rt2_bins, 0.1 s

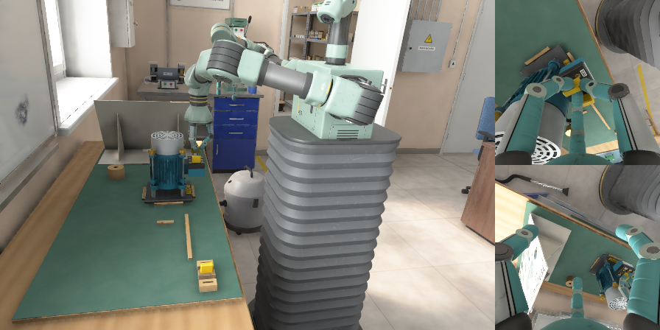R 332 -412 315, 0 0 -100, 9 100 0, 118, tips 0 -67 147, 58 33 147, -58 33 147. L 442 -132 182, 0 0 -100, -100 2 0, 10, tips 0 12 146, 12 -7 145, -11 -7 146. Base. Camera 541 1053 576, -22 -91 -36, -98 21 6

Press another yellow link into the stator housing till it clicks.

0 128 128 128 128 128 128 42 128 128 128 128 128 128 128 128 128 128 129 128 128 128 128 255 128 128 128 128 128 128 128 128 128 128 128 128
